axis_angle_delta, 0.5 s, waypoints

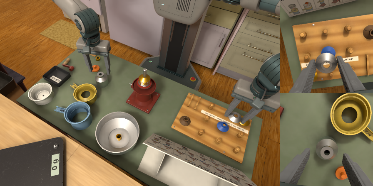R 562 -171 91, 0 0 -100, 35 -94 0, 76. L 510 442 124, 0 0 -100, 1 -100 0, 50. Base. Camera 970 275 716, -51 -28 -82, -50 87 2

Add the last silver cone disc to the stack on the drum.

right position: 0.0 0.0 0.0; rotation: 0.96 -0.27 0.02 0.1
left position: 1.5 -18.9 8.3; rotation: -0.78 0.63 0.01 0.3; gripper: 4.4
base: 0.0 0.0 0.0
